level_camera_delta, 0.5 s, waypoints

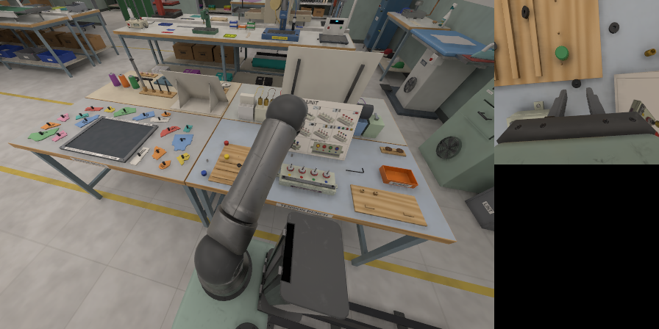R 159 678 648, -27 96 7, 24 0 97, 37. Base. Camera 736, 0 77 64, 100 0 0

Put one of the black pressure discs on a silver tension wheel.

R487541503505500520500
